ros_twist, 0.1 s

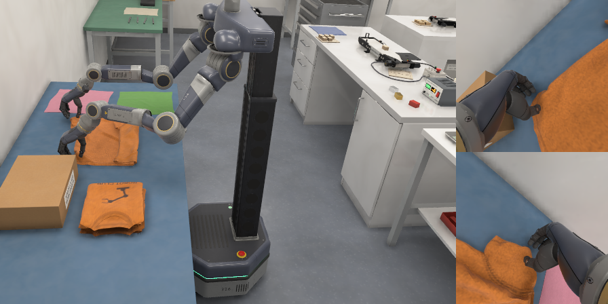R 709 -180 833, 0 0 -100, 100 0 0, 27, tips 15 26 124, 21 68 126, 4 68 125, -13 68 122, -28 70 110. L 647 155 830, -1 -1 -100, -99 10 1, 29, tips 15 -25 124, 21 -69 125, 4 -69 125, -12 -69 122, -27 -72 109. Base. Camera 319 1609 1727, -17 -84 -52, -99 15 7

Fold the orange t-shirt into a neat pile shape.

right_twist: {linear: {x: -0.001, y: 0.008, z: -0.026}, angular: {x: 0.00, y: 0.00, z: 0.00}}
right_gripper: {position: 0.027}
right_thumb: {thumb_x: 0.000, thumb_y: 0.000, thumb_z: 0.000}
right_index: {index_x: 0.000, index_y: 0.000, index_z: 0.000}
right_middle: {middle_x: 0.000, middle_y: 0.000, middle_z: 0.000}
right_ring: {ring_x: 0.000, ring_y: 0.000, ring_z: 0.000}
right_little: {little_x: 0.000, little_y: 0.000, little_z: 0.000}
left_twist: {linear: {x: -0.012, y: 0.000, z: -0.025}, angular: {x: 0.04, y: -0.04, z: 0.05}}
left_gripper: {position: 0.029}
left_thumb: {thumb_x: 0.000, thumb_y: 0.000, thumb_z: 0.000}
left_index: {index_x: 0.000, index_y: 0.000, index_z: 0.000}
left_middle: {middle_x: 0.000, middle_y: 0.000, middle_z: 0.000}
left_ring: {ring_x: 0.000, ring_y: 0.000, ring_z: 0.000}
left_little: {little_x: 0.000, little_y: 0.000, little_z: 0.000}
cmd_vel: {linear: {x: 0.000, y: 0.000}, angular: {z: 0.00}}
